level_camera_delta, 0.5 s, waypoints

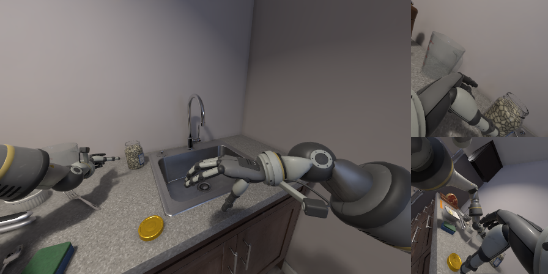R 5 202 217, -64 77 3, -77 -64 3, 81, tips 12 -9 104, 17 87 105, 3 87 106, -11 88 102, -24 86 87. L -417 285 533, 42 25 87, 90 -3 -43, 61, tips 13 10 103, 13 -89 104, 5 -37 64, -9 -34 57, -18 -33 51. Camera 394, 0 34 94, 100 0 0

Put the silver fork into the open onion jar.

R500500500t500499500i500500500m500500500r500500500l500501500 L502502480498513526474t499482489i500519488m500500498r500500498l501500499
